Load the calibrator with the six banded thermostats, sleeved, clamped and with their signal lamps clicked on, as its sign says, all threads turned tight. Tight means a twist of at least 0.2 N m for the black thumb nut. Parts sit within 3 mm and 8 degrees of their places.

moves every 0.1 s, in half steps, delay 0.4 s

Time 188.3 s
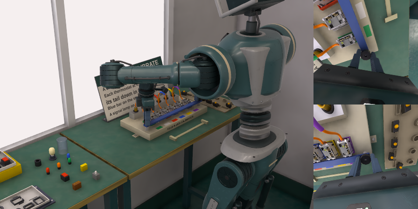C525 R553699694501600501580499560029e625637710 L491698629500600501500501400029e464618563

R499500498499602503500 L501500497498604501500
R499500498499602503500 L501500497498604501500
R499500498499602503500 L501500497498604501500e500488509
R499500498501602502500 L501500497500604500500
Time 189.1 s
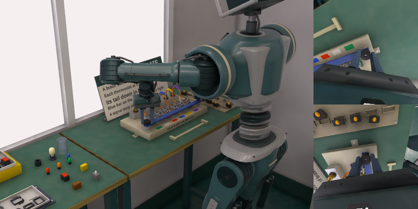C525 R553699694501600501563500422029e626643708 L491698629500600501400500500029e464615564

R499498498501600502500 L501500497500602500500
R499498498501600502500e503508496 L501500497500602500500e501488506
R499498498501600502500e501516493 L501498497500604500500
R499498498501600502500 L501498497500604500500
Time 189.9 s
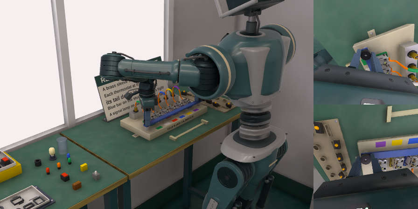C525 R553699693500600500425500434029e627649705 L491698629500600501500499600029e464612566

R499498498500602500500 L502498499500604500500
R497498499500600500500 L502498499500604500500
R497498499500600500500 L502498499500604500500
R498498501500600500500 L502498499500602500500
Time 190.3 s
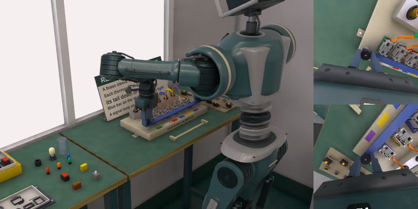C525 R553700693500600501400500505029e627653703 L491698629500600501571499571029e464611566

R498498501501594502500 L502498499500596500500
R498498501501558502500 L502498499500560500500
R498498501501520502500 L502498499500522500500
hold
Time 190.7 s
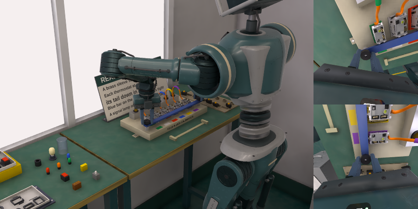C525 R553700693501600501431500572029e626657700 L491698629500600501600500500029e464610567

hold
R498498501501500502510 L502498499500500500510
R498498501501500502508 L502498499500500500508
hold
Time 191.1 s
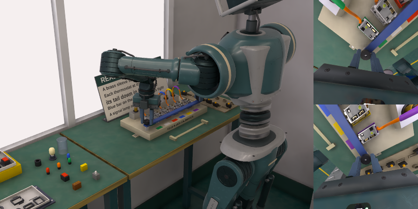C525 R553700693501600501452499588029e626659699 L491698629500600501596500473029e464610567

L498500501500498500500
R500502500500492500500 L498500501500490500500
R500500500500454500500 L500500500500452500500e501494502
R500500500500414500500 L500500500500412500500
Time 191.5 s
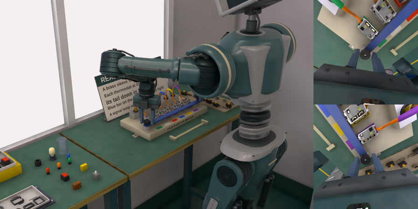C525 R553699693500600501452499588037e626659699 L491698629500600501596500473037e464610567

R502500499499396498500 L500500500498394501500
R502500499501392497500 L500500500500390500500
R500500500502390499500 L500500500500388500500
R500500500500392500500 L500500500500390500500e500502500
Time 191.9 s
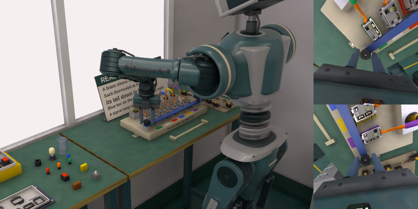C525 R553699693500600501426499567037e627657700 L491698629500600501600500507037e465610567

R500500500500392500500 L500500500500388500500
R500500500500392500500 L500500500500388500500
R500498500500392500500 L499500498500388500500
R500500500500392500500 L500500500501390502500
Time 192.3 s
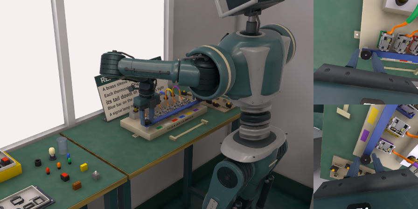C525 R553699693500600501400500492037e627652704 L491698629500600500562499579037e464611566

R499500498500392500500 L500500500500390500500e501502502
R500500500500394500500 L500500500500390500500
R500500500500392500500 L500500500500388500500
R500500500502394499500 L502500499500390500500
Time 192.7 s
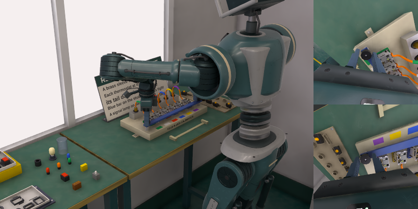C525 R553699693500600501438501421037e627648706 L491698629500600501481499598037e464613565

R500500500500392500500 L500500500500388500500
R500500500500392500500 L500500500501390502500e501502502
R500500500500392500500 L500500500499390503500
R500500500500392500500 L500500500500390500500
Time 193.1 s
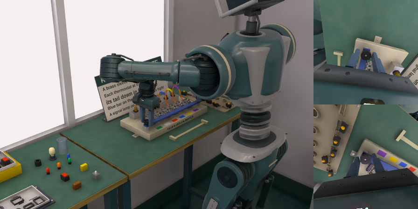C525 R553699693500600501515501401037e626644707 L491698629501600501414500552037e464614565

R500500500500394500500 L500500500500390500500
R500500500500394500500 L500500500500390500500e500504500
R500500500500392500500e498484505 L500500500500390500500
R502500499502390499500 L500500500500388500500
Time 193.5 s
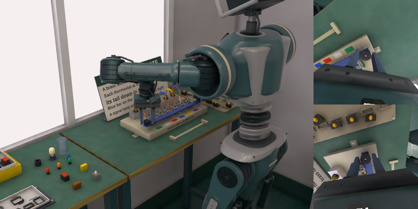C525 R553699693500600501583500444037e626641709 L491698629500600501404500471037e464616564

R500498500502392499500 L500500500501388502500
R500500500500392500500 L500500500500390500500
R500500500500392500500 L500500500500388500500
R500500500500392500500 L500500500498388501500
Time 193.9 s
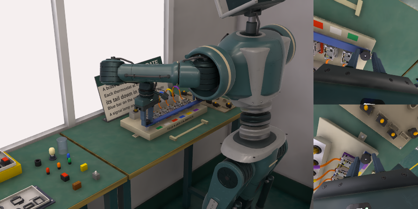C525 R553699693500600501599500511037e626639710 L491698629500600500448501414037e464616564

R500500500500392500500 L500500500500390500500e501504502
R500500500502400499486 L500500500500396500486
R500500500502438499500 L500500500500436500500
R500500500500478500500 L500500500500478500500
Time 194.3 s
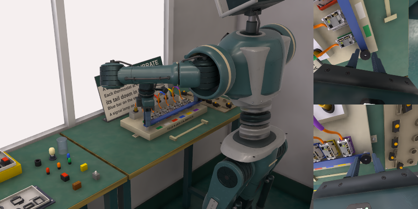C525 R553699693500600501551499586037e625635711 L491698629500600500539500408037e464620563

hold
hold
hold
R499500498498542501500 L501500497500544500500
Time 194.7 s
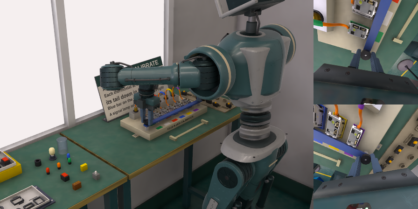C525 R553699694500600501505499600029e625634711 L491698629500600501579500438028e464620563

R499500498498584501500 L501500497500588500500
R499500498498598501500 L501500497500604500500
R499500498498600501500 L501500497500604500500e500488504
R499500498498602501500 L501500497500606500500
R499500498498602501500 L501500497500606500500
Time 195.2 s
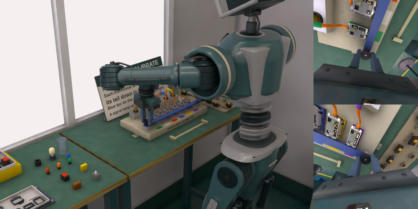C525 R553699694500600502527499596029e625635711 L491698629500600501563500422028e464620563

R499500498499600503500 L501500497500604500500
R499500498499600503500 L501500497500606500500e501490506
R499500498499600503500 L501500497500606500500
R499500498499600503500 L501500497500606500500
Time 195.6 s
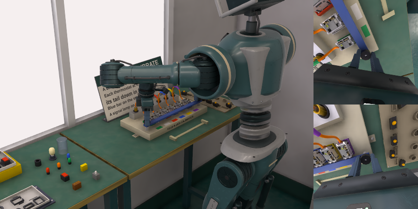C525 R553699694501600502586499551029e625638710 L491698629500600501490501400028e464618563

R499500498499602503500 L501500497500606500500
R499500498499600503500e505506497 L501500497498604501500e501488506
R499500498500600504500 L501500497498606501500
R499500498502600504500 L501500497500606500500
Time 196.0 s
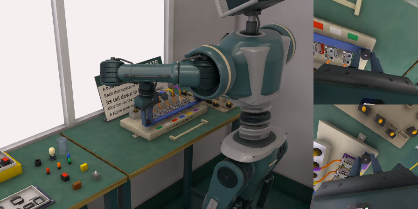C525 R553700694501600501597499477029e626641709 L491698629500600501423501436028e464617564

R499500498501600502500 L501500497500606500500
R499500498501600502500 L501500497498604501500e499490507
R499500498501600502500 L502500499498604501500
R499500498501602502500 L502500499500606500500
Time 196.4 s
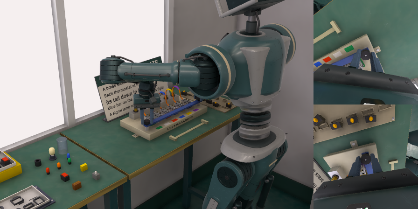C525 R553700694501600500555500416029e626643708 L491698629500600501401500510028e464615564

R499500498501600502500 L502500499500604500500
R499500498501600502500e502512495 L501500497500604500500e501488506
R499500498501600502500 L502500499500604500500
R500500500500600500500 L502500499500604500500
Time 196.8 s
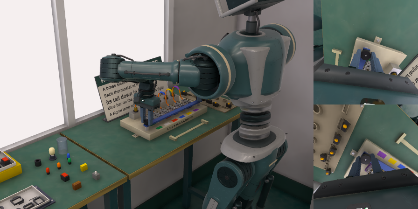C525 R553700693501600500482500402029e627646707 L491698629500600501437499578028e464614565

R500500500500600500500 L502500499500604500500
R500500500500602500500 L502500499500604500500
R500500500500600500500 L502500499500602500500e501490502
R498500501500600500500 L502500499500602500500
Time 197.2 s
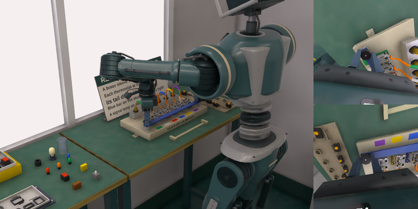C525 R553700693500600501419501441029e627649705 L491698629500600501510499599028e464612566

R498500501500600500500 L502500499500604500500
R498500501500600500500 L502500499500604500500
R500500500501600502500 L502500499500604500500e501490506
R500500500500466500500e500492504 L500500500500466500500
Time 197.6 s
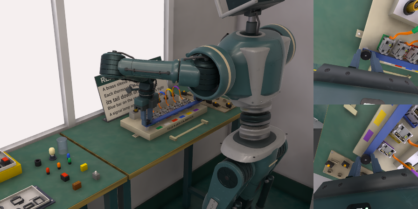C525 R553700693500600501401500514029e626654703 L491698629500600501577499563028e464611567

hold
R500500500500460500500
hold
hold
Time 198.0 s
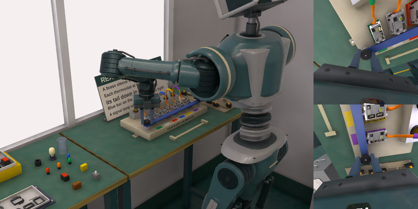C525 R553700693501600501429500571029e626656702 L491698629500600501600500503028e465610567

L501500497500516500500
L501500497500534500500
L501500497500530500500
hold
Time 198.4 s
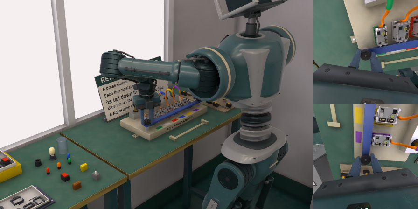C525 R553700693501600501411500545029e626656702 L491698629500600501594500533028e464611567

hold
R500500500500540500500
R500500500500580500500
R500500500500594500500
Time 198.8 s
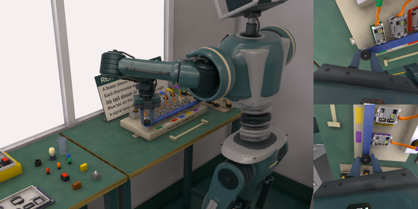C525 R553700693501600501411500545029e626656702 L491698629500600501598500519028e464611567

R500500500500590500500
R500500500500556500500
hold
R500500500500504500500
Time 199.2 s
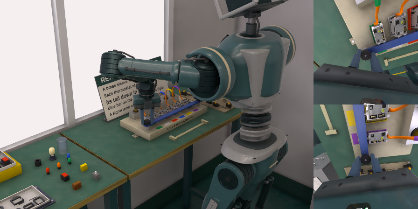C525 R553700693501600501434500575029e626659701 L491698629500600501598500518028e464611566

hold
hold
R500500500500508500500
R500500500500516500500
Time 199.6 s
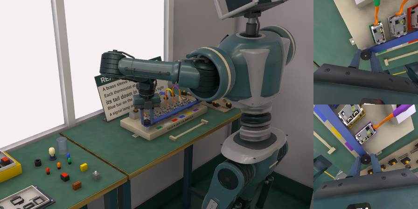C525 R553700693501600501462500593029e626660699 L491698629500600502598500518028e464611566

R500500500500512500500
hold
hold
R500500500500502500510
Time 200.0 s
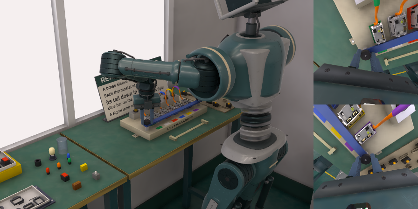C525 R553700693501600501466499594029e626661699 L491698629500600502599500517028e464611566

R500500500500502500508
hold
hold
R500500500500474500500
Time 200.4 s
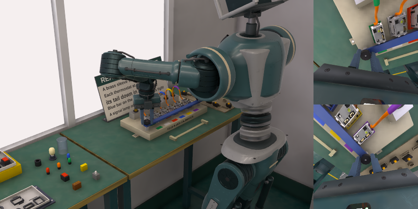C525 R553700693501600501470499595032e626661699 L491698629500600502599500517028e464611566

R500500500500426500500
R500498500500396500500
R501498497500386500500
R499500498500384500500
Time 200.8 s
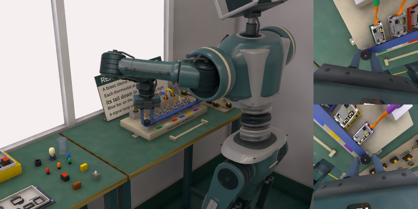C525 R553700693501600501463500593037e626660699 L491698629500600502599500517028e464611566

R500500500500384500500
R500500500500386500500
R499500498500386500500
R500498500500384500500
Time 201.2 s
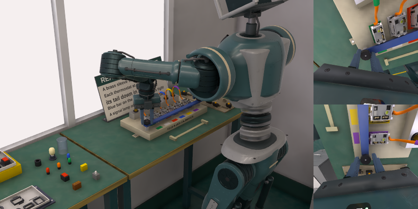C525 R553700693501600501407500536037e626655703 L491698629500600502599500517028e464611566

R502498499500386500500
R502500499500386500500
R500500500500386500500
R500500500502384499500
